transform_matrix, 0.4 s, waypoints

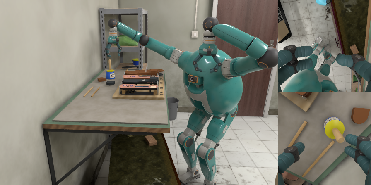R 480 -538 195, 3 3 -100, 100 3 3, 69, tips 0 -44 145, 12 43 146, -12 43 146. L 367 273 199, 0 0 -100, 65 -76 0, 35, tips 0 27 130, 12 -26 131, -12 -26 131. Base. Camera 1247 993 466, -52 -79 -33, -84 55 -1
right matrix: -0.034 0.999 0.027 0.480 0.999 0.033 0.025 -0.538 0.024 0.028 -0.999 0.195; gripper: 0.069; thumb: 0.000 -0.044 0.145; index: 0.012 0.043 0.146; middle: -0.012 0.043 0.146
left matrix: 0.757 0.653 0.000 0.367 0.653 -0.757 -0.004 0.273 -0.003 0.004 -1.000 0.199; gripper: 0.035; thumb: 0.000 0.027 0.130; index: 0.012 -0.026 0.131; middle: -0.012 -0.026 0.131
base: 0.000 0.000 0.000

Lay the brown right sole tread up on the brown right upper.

right matrix: 0.418 0.908 0.035 0.419 0.908 -0.418 0.012 -0.529 0.026 0.027 -0.999 0.136; gripper: 0.070
left matrix: 0.757 0.653 0.000 0.367 0.653 -0.757 -0.004 0.273 -0.003 0.003 -1.000 0.199; thumb: 0.000 0.026 0.130; index: 0.012 -0.025 0.131; middle: -0.012 -0.025 0.131
base: 0.000 0.001 -0.001
